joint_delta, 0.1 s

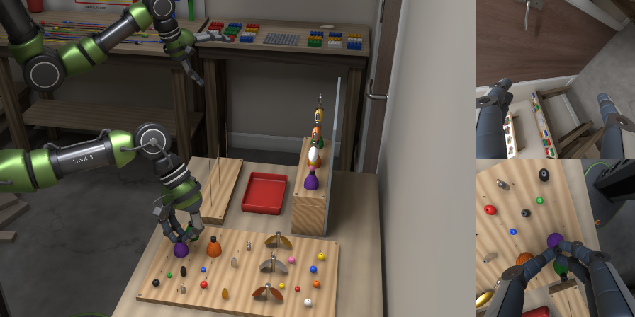R joints 4 -20 115 -27 -71 -130, 369 -282 48, -4 6 -100, -63 77 7, 2, tips 0 -9 145, 12 13 147, -12 7 146. L joints 0 9 109 0 -102 0, 642 221 226, 83 0 -56, -56 0 -83, 126, tips 0 75 145, 12 -74 147, -12 -74 147. Torso joints 778. Base. Camera 126 -1176 826, 33 78 -53, 92 -40 -1

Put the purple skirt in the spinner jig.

R501499503501499498498t500503499i500495498m500500500 B500500500
